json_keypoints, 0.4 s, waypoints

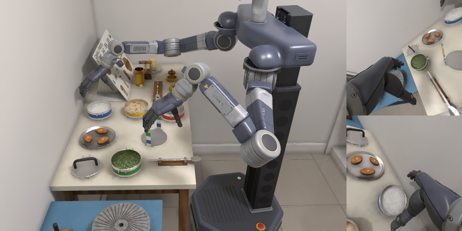R 707 -207 125, 4 2 -100, 91 42 5, 96, tips 15 -28 113, 21 122 114, 4 123 115, -13 123 111, -29 119 90. L 441 259 237, 0 0 -100, -100 9 0, 96, tips 15 12 123, 21 -106 124, 4 -106 125, -13 -107 122, -28 -104 102. Base. Camera 531 1156 883, -12 -82 -56, -99 14 -1
{"right": {"points": [702.1, -209.4, 244.8, 654.4, -231.3, 122.3, 759.6, -182.7, 127.6], "thumb": [15.0, -28.5, 113.4], "index": [21.0, 122.0, 113.8], "middle": [3.9, 122.5, 115.0], "ring": [-12.5, 123.5, 110.9], "little": [-28.7, 119.1, 90.3]}, "left": {"points": [440.4, 259.1, 356.6, 382.9, 264.1, 236.5, 498.4, 254.0, 236.7], "thumb": [15.1, 12.0, 123.1], "index": [21.1, -105.7, 124.2], "middle": [4.0, -106.2, 125.3], "ring": [-12.5, -106.9, 121.6], "little": [-28.1, -104.4, 102.2]}, "base": [0.0, 0.0, 0.000]}

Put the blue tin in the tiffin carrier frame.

{"right": {"points": [708.3, -209.4, 211.2, 660.4, -231.4, 88.8, 765.6, -182.7, 93.9], "thumb": [15.0, -28.9, 113.6], "index": [20.9, 121.7, 113.9], "middle": [3.9, 122.7, 115.0], "ring": [-12.6, 123.5, 111.0], "little": [-28.5, 119.4, 90.6]}, "left": {"points": [440.4, 259.4, 356.4, 382.8, 264.3, 236.3, 498.4, 254.3, 236.5]}, "base": [-0.1, 0.1, 0.000]}
